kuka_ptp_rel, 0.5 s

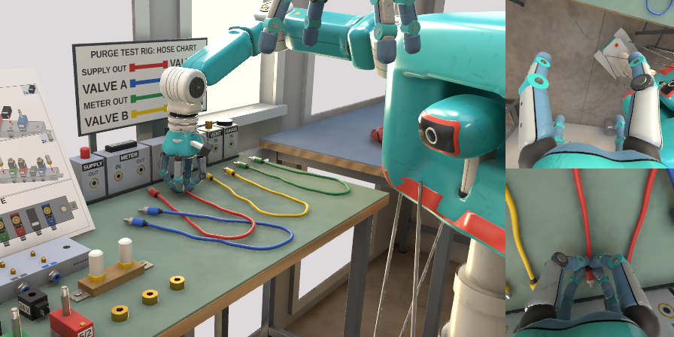R joints 67 83 -81 104 90 -67 62, 431 -423 13, 1 0 -100, 90 -44 1, 10, tips 0 -10 120, 7 0 119, 0 13 121, -16 0 122. L joints 125 58 -83 98 -52 97 -22, 392 148 357, 0 0 -100, 0 -100 0, 126, tips 0 73 123, 73 0 123, 0 -73 123, -73 0 123. Torso joints 384. Base. Camera 624 591 392, -31 -90 -31, -95 31 3

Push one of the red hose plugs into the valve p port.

R: PTP_REL {A1 1.88, A2 2.63, A3 1.15, A4 2.30, A5 0.30, A6 -2.95, A7 -5.89}
R: GRIP(0.0)
L: PTP_REL {A1 0.01, A2 -0.05, A3 0.00, A4 -0.02, A5 0.00, A6 0.00, A7 0.03}
